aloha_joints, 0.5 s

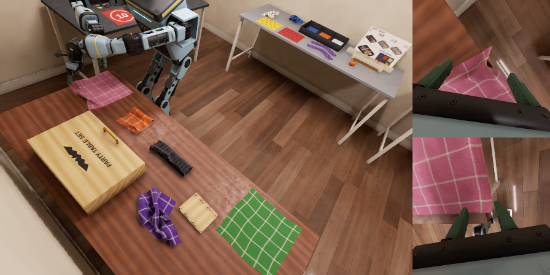R joints 105 38 -95 119 69 -69 83, 440 -82 58, 16 25 -96, 4 -97 -25, 50. L joints 114 -4 -103 49 89 -64 5, 649 -50 65, 24 -13 -96, -75 -65 -10, 108. Torso joints 402. Base. Camera 1093 1149 1005, -57 -30 -76, -63 75 19
[1.981, -0.073, -1.800, 0.852, 1.547, -1.110, 0.093, 0.98, 1.839, 0.660, -1.650, 2.084, 1.197, -1.203, 1.452, 0.45, 0.402, 0.000, 0.000, 0.000]

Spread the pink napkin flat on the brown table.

[2.017, -0.041, -1.808, 0.916, 1.512, -1.161, 0.434, 0.98, 1.918, 0.512, -1.676, 2.049, 1.248, -1.355, 1.566, 0.45, 0.401, 0.000, 0.000, 0.000]
